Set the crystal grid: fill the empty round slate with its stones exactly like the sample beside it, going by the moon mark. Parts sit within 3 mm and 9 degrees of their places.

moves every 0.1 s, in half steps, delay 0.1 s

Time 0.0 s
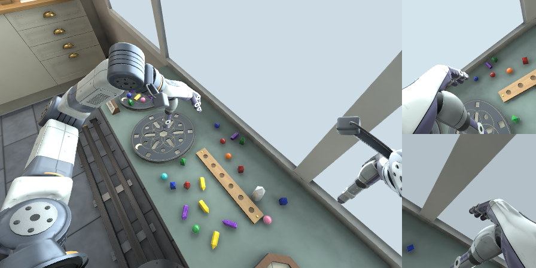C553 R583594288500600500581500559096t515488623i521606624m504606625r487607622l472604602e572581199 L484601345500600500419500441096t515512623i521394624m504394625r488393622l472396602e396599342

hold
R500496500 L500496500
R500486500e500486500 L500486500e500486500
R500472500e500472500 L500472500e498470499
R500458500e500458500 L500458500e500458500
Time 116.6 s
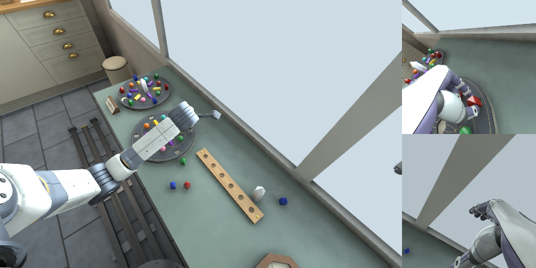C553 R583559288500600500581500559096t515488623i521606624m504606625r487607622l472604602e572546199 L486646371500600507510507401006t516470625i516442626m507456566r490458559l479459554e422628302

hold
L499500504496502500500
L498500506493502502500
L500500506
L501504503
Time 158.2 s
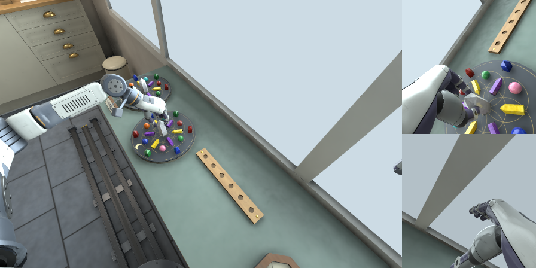C553 R583559288500600500581500559096t515488623i521606624m504606625r487607622l472604602e572546199 L458637368507600501401507490013t515474625i515436625m506455563r490457556l478458551e369591314

L502502501499496504500
L502506501500496504500
L500506500
L500508500
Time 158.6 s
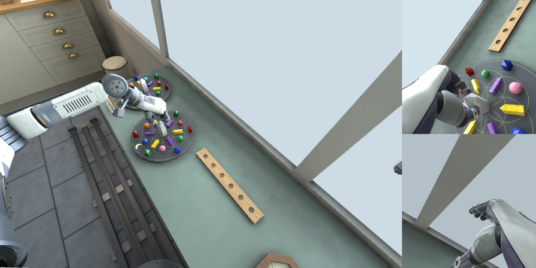C553 R583559289500600500581500559096t515488623i521606624m504606625r487607622l472604602e572546199 L458638368504600501401504488013t515474625i515436625m506455563r490457556l478458551e370590315

L500506500
L500506500
hold
hold
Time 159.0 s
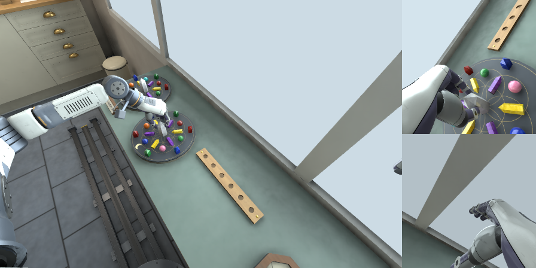C553 R583559289500600500581500559096t515488623i521606624m504606625r487607622l472604602e572546199 L458640368504600501401504488013t515474625i515436625m506455563r490457556l478458551e370591315

hold
Lt501492498i501507498
L500498500t499500500i500501500
L500496500t500502500i500498500
L500492500t500504500i500496500
L500484500t500510500i500489500m500500502r500501502l500501501
L498474499t500515500i500484500m500501507r500504503l501502505
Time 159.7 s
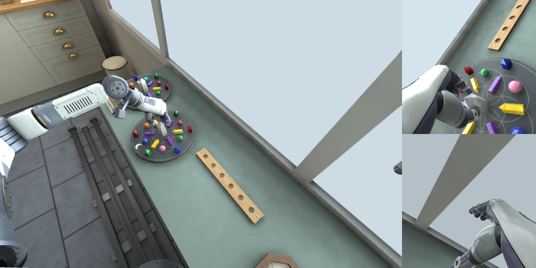C553 R583559288500600500581500559096t515488623i521606624m504606625r487607622l472604602e572546199 L458639369504600501401505488018t515477625i515432625m506455563r490457556l478458551e370590315

L487452499t500511500i500488500m500501509r500501505l500501503
L471428502499498502500t500505500m500501508r500501503l501502506
L442410506499494504500m500500505r500499505
L416402507499490504500
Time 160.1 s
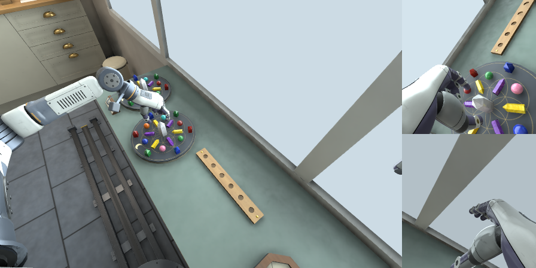C553 R583559289500600500581500559096t515488623i521606624m504606625r487607622l472604602e572546199 L454628369504600501401504487036t514489625i515419625m506457572r490459561l479460556e367588314

L401404507499490504500m500500502l500500502
L403414508498492506500r500500502
L425432506498494506500l500500501
L451454505499496504500e491488496
